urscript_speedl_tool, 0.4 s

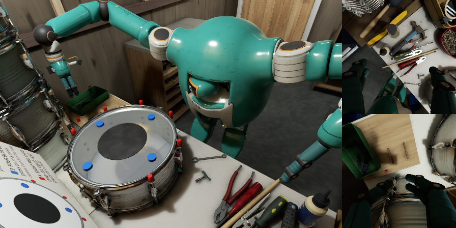R -459 417 694, 0 100 0, 58 0 -82, 26, tips 0 -22 146, 12 21 146, -12 21 146. L 276 350 221, 0 100 -2, -98 0 -18, 126, tips 0 75 146, 12 -74 146, -12 -74 146. Base. Camera 1378, -5 64 77, 100 7 0

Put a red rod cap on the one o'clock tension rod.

speedl(in_tool([-0.066, -0.161, 0.186, 0.00, 0.00, -0.01]), a=5) # right
rq_move(202) # right
set_thumb([0.000, 0.000, 0.000]) # right
set_index([0.000, 0.000, 0.000]) # right
set_middle([0.000, 0.000, 0.000]) # right
speedl(in_tool([0.000, 0.000, 0.000, 0.00, 0.00, 0.00]), a=5) # left
rq_move(0) # left
set_thumb([0.000, 0.000, 0.000]) # left
set_index([0.000, 0.000, 0.000]) # left
set_middle([0.000, 0.000, 0.000]) # left
set_base([0.000, 0.000, 0.000])
